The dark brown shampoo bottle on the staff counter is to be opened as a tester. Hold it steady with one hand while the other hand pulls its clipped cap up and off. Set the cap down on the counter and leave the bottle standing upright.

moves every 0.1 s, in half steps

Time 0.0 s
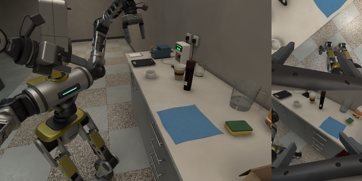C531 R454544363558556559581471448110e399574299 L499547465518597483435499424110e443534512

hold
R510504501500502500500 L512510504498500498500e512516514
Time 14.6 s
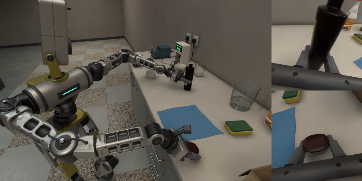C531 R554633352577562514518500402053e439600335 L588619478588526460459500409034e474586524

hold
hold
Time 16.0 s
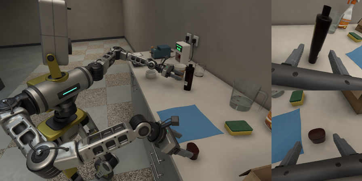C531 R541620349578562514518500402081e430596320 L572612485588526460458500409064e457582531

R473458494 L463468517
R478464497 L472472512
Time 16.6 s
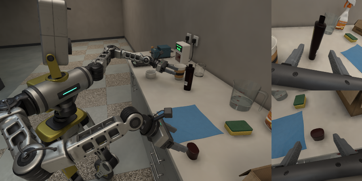C531 R536611348577562514518500402081e427593316 L564606488588526459458500409064e448581533

hold
hold
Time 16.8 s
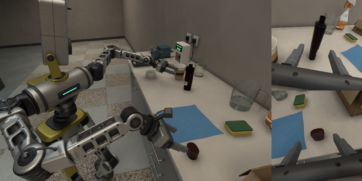C531 R536611348577562514518500402081e427593316 L564606488588526459458500409064e448581533

R500500500
hold
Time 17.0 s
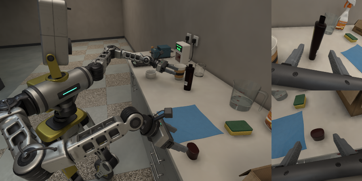C531 R536611348577562514518500402081e427593316 L564606488588526459458500409064e449581533

hold
hold
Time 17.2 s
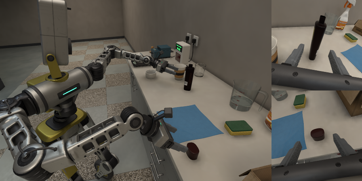C531 R536611348577562514518500402081e427593316 L564606488588526459458500409064e449581533

hold
hold
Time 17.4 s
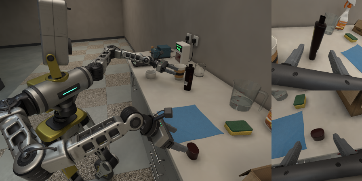C531 R536611348577562514518500402081e427593316 L564606488588526459458500409064e449581533

done
